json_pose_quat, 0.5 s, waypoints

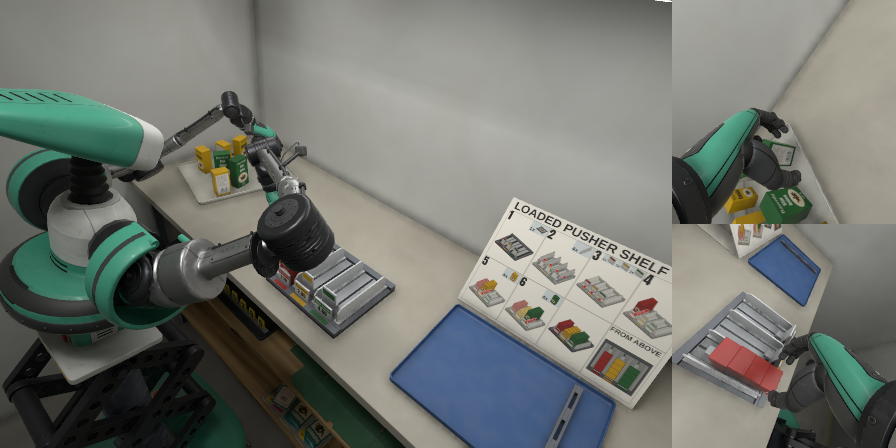R 405 -220 164, 5 16 -99, -5 -99 -16, 51, tips 15 14 124, 24 80 126, 6 80 125, -10 40 66, -22 39 60. L 635 151 155, 3 15 -99, -94 33 2, 63, tips 15 -8 124, 24 -86 126, 6 -86 126, -10 -40 66, -22 -39 59. Base. Camera -118 -769 772, 63 50 -60, 65 -75 6
{"right": {"position": [0.405, -0.220, 0.164], "rotation": [0.081, -0.996, 0.029, -0.023], "gripper": 0.051, "thumb": [0.015, 0.014, 0.124], "index": [0.024, 0.080, 0.126], "middle": [0.006, 0.080, 0.125], "ring": [-0.010, 0.040, 0.066], "little": [-0.022, 0.039, 0.060]}, "left": {"position": [0.635, 0.151, 0.155], "rotation": [0.054, -0.576, 0.814, 0.052], "gripper": 0.063, "thumb": [0.015, -0.008, 0.124], "index": [0.024, -0.086, 0.126], "middle": [0.006, -0.086, 0.126], "ring": [-0.010, -0.040, 0.066], "little": [-0.022, -0.039, 0.059]}, "base": [0.000, 0.000, 0.000]}

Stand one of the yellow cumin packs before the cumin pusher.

{"right": {"position": [0.404, -0.220, 0.164], "thumb": [0.015, 0.013, 0.124], "little": [-0.021, 0.039, 0.059]}, "left": {"position": [0.677, 0.242, 0.151], "rotation": [0.000, -0.786, 0.618, 0.026], "ring": [-0.010, -0.040, 0.065], "little": [-0.021, -0.039, 0.059]}}
